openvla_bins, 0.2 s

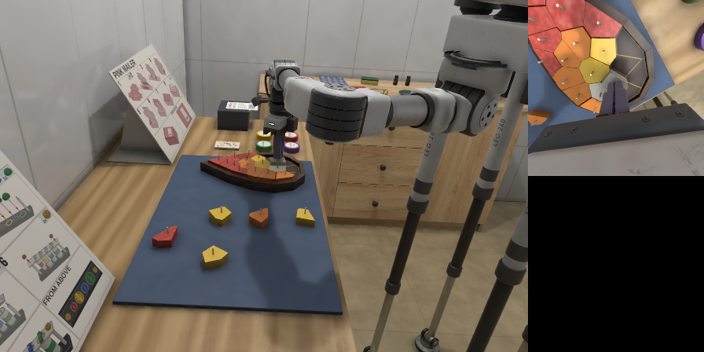R 40 -62 1097, -4 88 47, 45 -41 80, 2. Base. Camera 531, 5 -88 -47

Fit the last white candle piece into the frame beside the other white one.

127 133 129 128 128 128 0 128 128 128
